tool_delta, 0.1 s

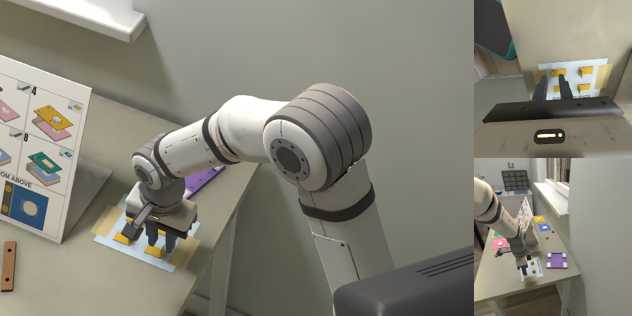R -54 1105 733, 0 100 1, -92 -1 39, 22. Camera 1933, 5 76 64, 100 -7 0

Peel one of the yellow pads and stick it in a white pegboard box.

R498500516500500501500
